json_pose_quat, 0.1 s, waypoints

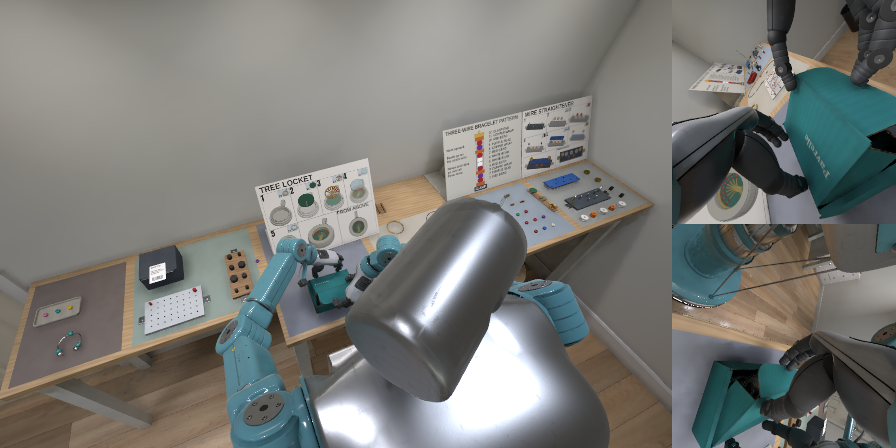R 410 -21 102, 57 25 -79, -66 71 -25, 60, tips 15 9 125, 21 84 125, 4 84 125. L 519 -5 60, 14 -1 -99, -3 100 -1, 60, tips 15 -9 124, 21 -84 125, 4 -84 125. Base. Camera -36 188 966, 61 -25 -75, -38 -93 0
{"right": {"position": [0.410, -0.021, 0.102], "rotation": [0.327, -0.380, 0.865, -0.001], "gripper": 0.060, "thumb": [0.015, 0.009, 0.125], "index": [0.021, 0.084, 0.125], "middle": [0.004, 0.084, 0.125]}, "left": {"position": [0.519, -0.005, 0.060], "rotation": [0.071, -0.014, 0.997, -0.004], "gripper": 0.060, "thumb": [0.015, -0.009, 0.124], "index": [0.021, -0.084, 0.125], "middle": [0.004, -0.084, 0.125]}, "base": [0.000, 0.000, 0.000]}

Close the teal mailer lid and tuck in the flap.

{"right": {"position": [0.415, -0.021, 0.094], "rotation": [0.297, -0.331, 0.894, -0.049], "thumb": [0.015, 0.008, 0.124], "index": [0.021, 0.082, 0.125], "middle": [0.003, 0.084, 0.126]}, "left": {"position": [0.518, -0.005, 0.059], "rotation": [0.078, -0.013, 0.997, -0.004], "thumb": [0.016, -0.008, 0.124], "middle": [0.004, -0.085, 0.125]}}
